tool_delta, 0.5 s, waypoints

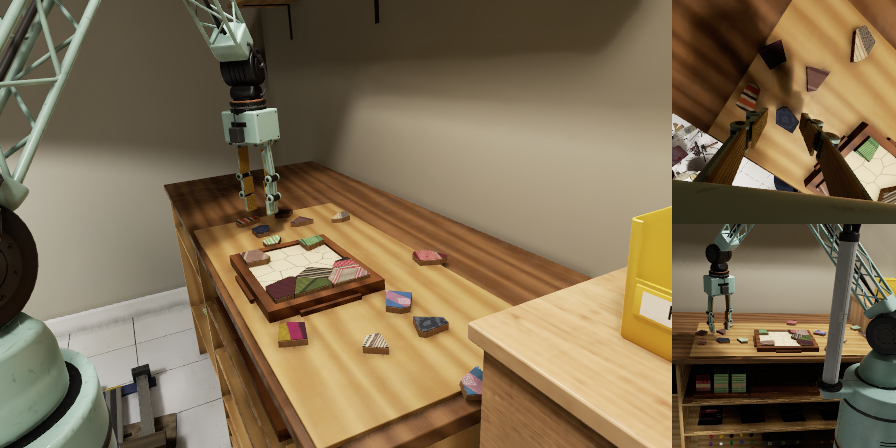R -221 344 1175, 0 100 0, 81 0 -58, 64. Base. Camera 1230, -2 33 94, 100 7 0

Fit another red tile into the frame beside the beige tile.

R570469507500500577492 B500500500
